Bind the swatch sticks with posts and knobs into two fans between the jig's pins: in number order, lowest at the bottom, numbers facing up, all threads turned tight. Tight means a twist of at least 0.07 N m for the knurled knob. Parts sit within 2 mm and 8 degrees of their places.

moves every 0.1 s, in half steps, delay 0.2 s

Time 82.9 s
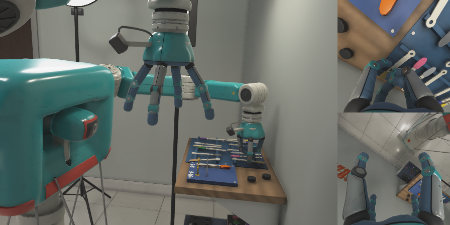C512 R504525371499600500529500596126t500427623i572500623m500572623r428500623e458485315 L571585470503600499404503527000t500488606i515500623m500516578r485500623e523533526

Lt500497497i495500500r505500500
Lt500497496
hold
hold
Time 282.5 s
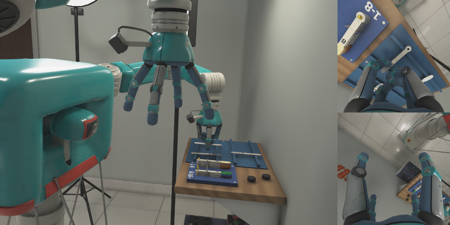C512 R504525371499600500529500596126t500427623i572500623m500572623r428500623e458485315 L539579483500600500401500511000t500488605i515500623m500516578r485500623e508516548

L498522498
L500514500t500498499
L500506500t500498499
L498500500
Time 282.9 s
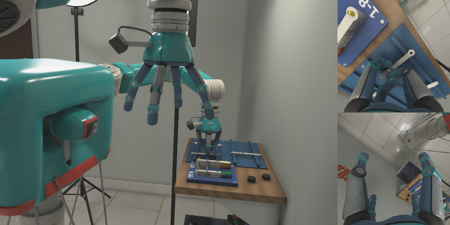C512 R504525371499600500529500596126t500427623i572500623m500572623r428500623e458485315 L539584483500600500401500510000t500488606i515500623m500516578r485500623e509519548

Lt500497497
Lt500497496
Li495500500r505500500
hold
hold
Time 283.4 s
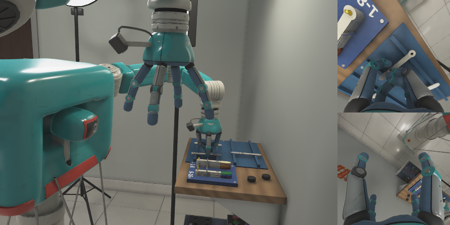C512 R504525371499600500529500596126t500427623i572500623m500572623r428500623e458485315 L538585483500600500401500510000t500488605i515500623m500516578r485500623e509519548

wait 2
Li498500500r502500500
Li497500499r503500499
Lt500498499i496500499r505500499
Li496500498r505500498
Li495500498r506500498
Lt500498499i495500497r505500497
hold
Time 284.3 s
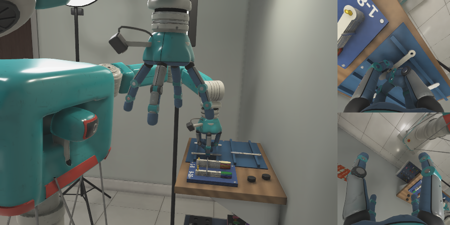C512 R504525371499600500529500596126t500427623i572500623m500572623r428500623e458485315 L538585483500600500401500510000t500488606i510500624m500516578r490500624e509519548

Lt500497497i495500496r505500496
L498496500
L498488500
L498478500
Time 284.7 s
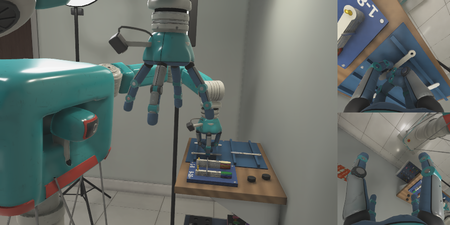C512 R504525371499600500529500596126t500427623i572500623m500572623r428500623e458485315 L538585483500600500401500510000t500488606i510500623m500516578r490500623e509519548

L498464500
L500452498
L499450486
L498458470
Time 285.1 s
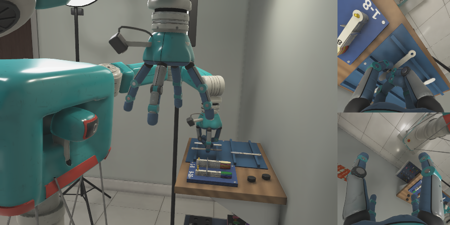C512 R504525371499600500529500596126t500427623i572500623m500572623r428500623e458485315 L538578483500600500401500511000t500488606i510500622m500516578r490500622e508516548

L497474441500502500500
L500486414500504500500
L500494396500504500500e557510416
L499496392500504500500e553508406
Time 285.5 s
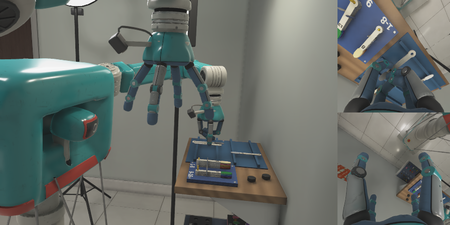C512 R504524371499600500529500596126t500427623i572500623m500572623r428500623e458485315 L538572471500600500401500512000t500488606i510500622m500516578r490500622e515516539

L497496394500504500500e545506408
L497498400500504500500
L497498423
L498498451
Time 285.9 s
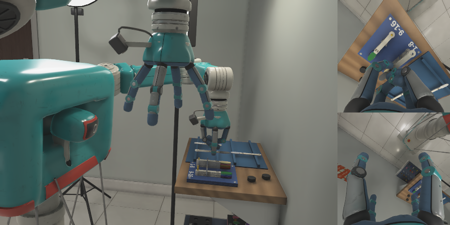C512 R504525371499600500529501596126t500427623i572500623m500572623r428500623e458485315 L538572448500600501401500515000t500488606i510500622m500516578r490500622e525518519

L499496478
hold
L498498500498502498500
hold
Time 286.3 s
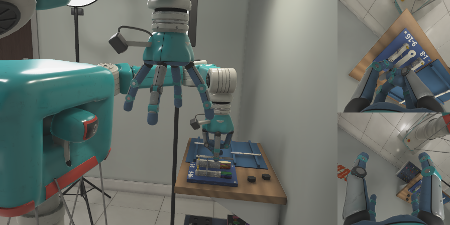C512 R504524371499600500529500596126t500427623i572500623m500572623r428500623e458485315 L538572441500600501401500515000t500488606i510500622m500516578r490500622e527518512

L498496500500500500500
L498496500
hold
hold
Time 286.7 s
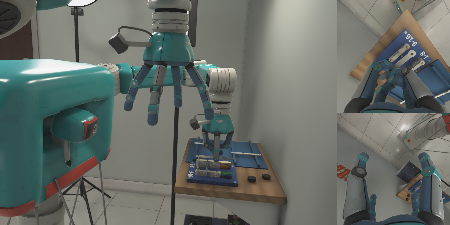C512 R504525371499600500529500596126t500427623i572500623m500572623r428500623e458485315 L538572441500600500401500516000t500488606i510500622m500516578r490500622e527518513

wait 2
L498502500
L498508500
L498516498
L498520498
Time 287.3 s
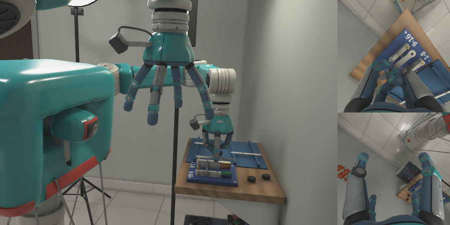C512 R504525371499600500529500596126t500427623i572500623m500572623r428500623e458485315 L538573441500600500401500516000t500488606i510500622m500516578r490500622e527519513

L498522500
L498520500
L498518500
L498516500
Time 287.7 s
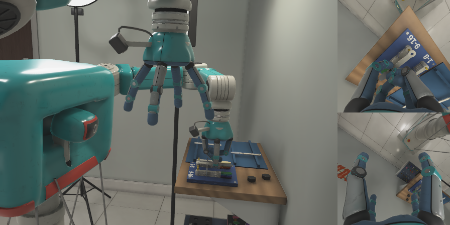C512 R504525371499600500529500596126t500427623i572500623m500572623r428500623e458485315 L538578441500600500401500516000t500488606i510500622m500516578r490500622e527522513

L498512500
L498508500
hold
L498500500
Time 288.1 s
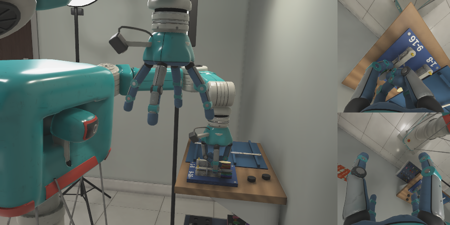C512 R504525371499600500529500596126t500427623i572500623m500572623r428500623e458485315 L538582441500600500401500516000t500488606i510500622m500516578r490500622e527523513

hold
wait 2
Lt500498499i508500500r492500500
Lt500497497i509500499r491500499
Li509500499r491500499
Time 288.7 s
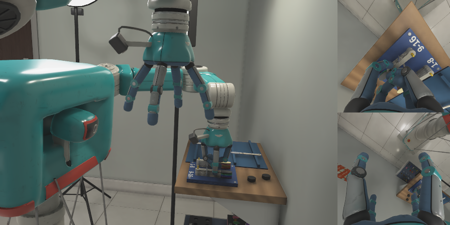C512 R504525371499600500529500596126t500427623i572500623m500572623r428500623e458485315 L538582441500600500401500516000t500488606i511500622m500516578r490500622e527524513

Li505500500r495500500
Li499500502r500500502
Li497500502r503500502
hold
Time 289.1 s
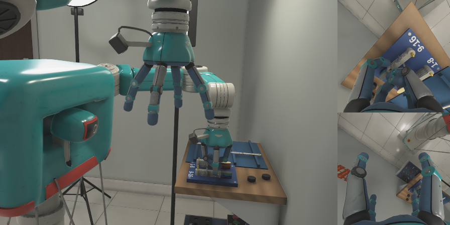C512 R504525371499600500529500596126t500427623i572500623m500572623r428500623e458485315 L538582441500600500401500516000t500488605i519500622m500516578r482500622e527524513

Li497500500
Lt500498498
hold
Lt500498499
hold
L498494500t500498499
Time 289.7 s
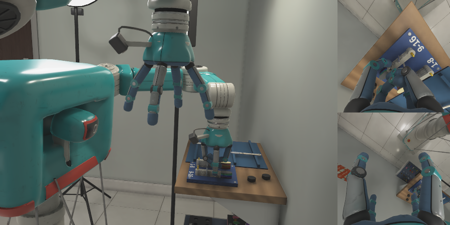C512 R504525371499600500529500596126t500427623i572500623m500572623r428500623e458485315 L538582441500600500401500516000t500488606i515500623m500516578r485500623e527524513

L498486500t500498499
L498476502500498500500
L501464506500488500500t500497497
L507460515500474500500t500497496
L518470527500450498500
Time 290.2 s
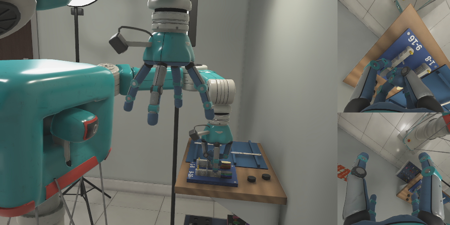C512 R504525371499600500529500596126t500427623i572500623m500572623r428500623e458485315 L538578442500600500401500512000t500489607i515500623m500516578r485500623e527521513

L527484539500428498500
L531492547498414500500t500497497
L531496548498408500500
L533498548500406498500
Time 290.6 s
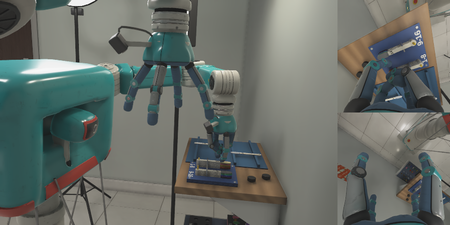C512 R504525371499600500529500596126t500427623i572500623m500572623r428500623e458485315 L544574449500600500407500464000t500488605i515500623m500516578r485500623e525519519

L533498548500406498500t500498498e488490529
L533496548498408500500
L533496548498408500500t500498499
L533498548500408500500
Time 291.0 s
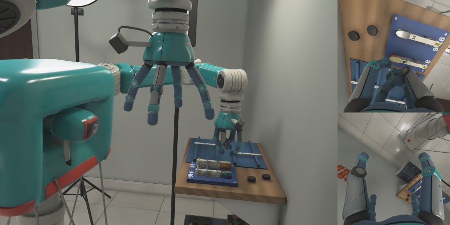C512 R504524371500600500529500596126t500427623i572500623m500572623r428500623e458484315 L551574459501600500452500412000t500488605i515500623m500516578r485500623e522517526

L533498548500406498500t500498499
L531498548500408498500t500498499
L531496548498408498500
L531496548498408498500t500497497
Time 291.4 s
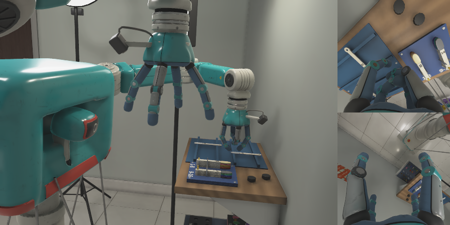C512 R504525371499600500529500596126t500427623i572500623m500572623r428500623e458485315 L559574470501600500519500402000t500488607i515500623m500516578r485500623e520517531

L529496547498406498500t500497496
L529496547498406500500e492492512
L531498547498410500500
L529504541500420498500
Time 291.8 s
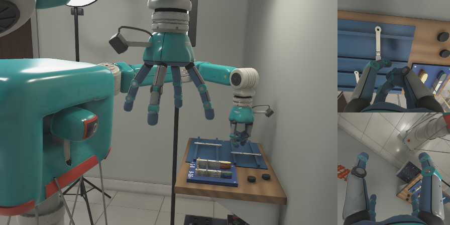C512 R504524371499600500529500596126t500427623i572500623m500572623r428500623e458484315 L566574480501600500578499437000t500488605i515500623m500516578r485500623e518516535

L524512536500434498500
L517516521500458500500
L508516508500482500500
L500508502
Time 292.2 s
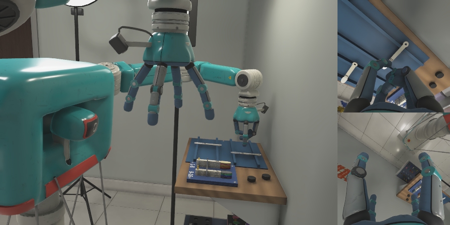C512 R504525371499600500529500596126t500427623i572500623m500572623r428500623e458484315 L571576487502600500598498481000t500488605i515500623m500516578r485500623e517517536

L498500500t500498499
hold
Lt500498499
Lt500498499
hold
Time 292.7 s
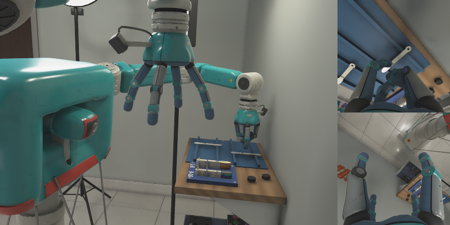C512 R504525371499600500529500596126t500427623i572500623m500572623r428500623e458484315 L572578487502600500598498482000t500488606i515500623m500516578r485500623e517518536

Lt500497497
Lt500497496
L498498500
L498504500
L500512502500500498500
L500522502
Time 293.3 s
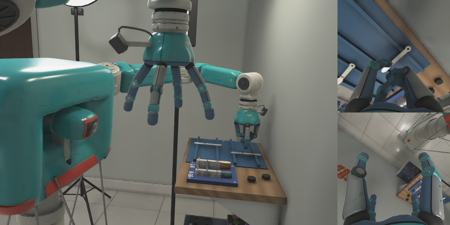C512 R504525371499600500529500596126t500427623i572500623m500572623r428500623e458484315 L572578487502600500598498482000t500488605i515500623m500516578r485500623e517518536

L500528500499500496500
L498522500
L498512500
L498504500t500498499
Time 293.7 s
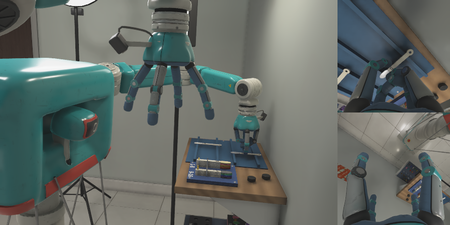C512 R504525371499600500529500596126t500427623i572500623m500572623r428500623e458484315 L572584487504600500598496482000t500488605i515500623m500516578r485500623e517520537

hold
Lt500498499
Lt500498499
Li495500500r505500500
Lt500497497
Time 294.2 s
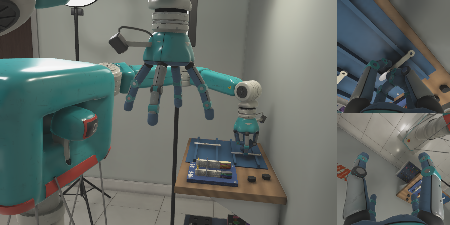C512 R504525371499600500529500596126t500427623i572500623m500572623r428500623e458484315 L572585487504600500598496482000t500489606i515500623m500516578r485500623e517521537

Lt500497496
hold
hold
Li498500500r503500500
Li497500500r504500499
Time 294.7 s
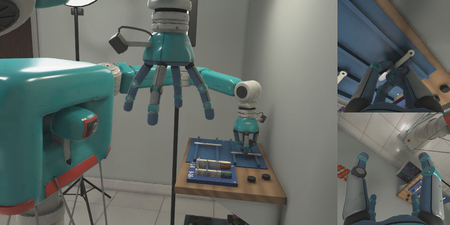C512 R504525371499600500529500596126t500427623i572500623m500572623r428500623e458484315 L572585487504600499598496482000t500488605i511500624m500516578r489500624e517521537

Li496500499r505500498
hold
Lt500498499i495500498r505500497
Li495500497r505500496
Li494500496r504500496
hold
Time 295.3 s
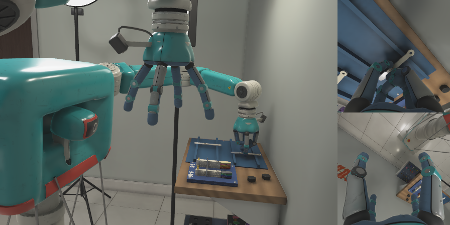C512 R504525371499600500529500596126t500427623i572500623m500572623r428500623e458484315 L572585487504600500598496482000t500488606i511500624m500516578r490500623e517521537

hold
L498488500
L498476500
L498458500
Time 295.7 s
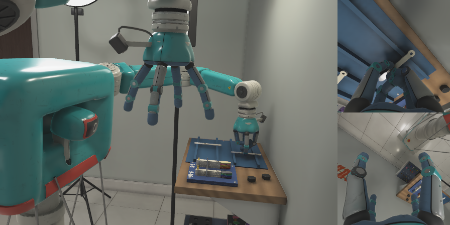C512 R504525371499600500529500596126t500427623i572500623m500572623r428500623e458484315 L572584487504600500598496482000t500488606i510500623m500516578r489500622e517521537

L496448499500502500500
L490450492500516502500
L482460483500534502500
L473476469502560502500
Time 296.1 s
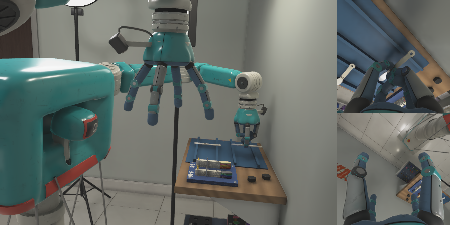C512 R504524371499600500529500596126t500427623i572500623m500572623r428500623e458484315 L571575487503600500597497478000t500488606i510500623m500516578r489500622e517517537

L467490460504580501500
L465496452502590502500
L467496452502594502500e510498481
L467498450502596502500e512498479
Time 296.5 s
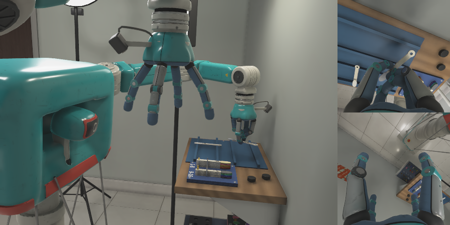C512 R504525371499600500529500596126t500427623i572500623m500572623r428500623e458484315 L565572479502600500572498430000t500488606i510500623m500516578r489500622e518516535

L467498450502596502500e512502479
L465496452500596502500e511500477
L463498453501594504500
L465498450500594502500
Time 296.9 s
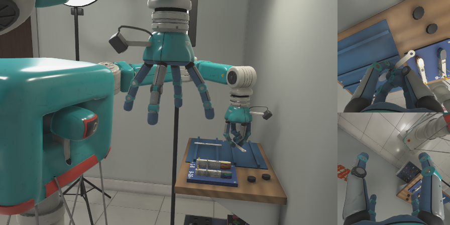C512 R504525371499600500529500596126t500427623i572500623m500572623r428500623e458484315 L558572468501600500508500400000t500488606i510500623m500516578r489500622e520516530

L465496450500596502500
L463498453500596502500
L463498453498596502500
L463496453498596502500
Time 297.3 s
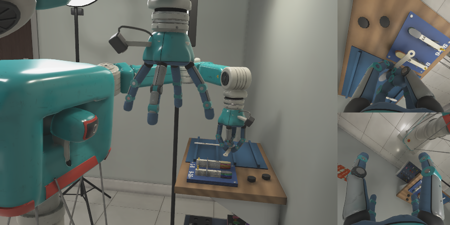C512 R504524371499600500529500596126t500427623i572500623m500572623r428500623e458485315 L550572457499600500441500419000t500488606i510500623m500516578r489500622e523517524

L463496451498596502500
L465498452498594502500
L468498456498588502500
L474496465498568502500
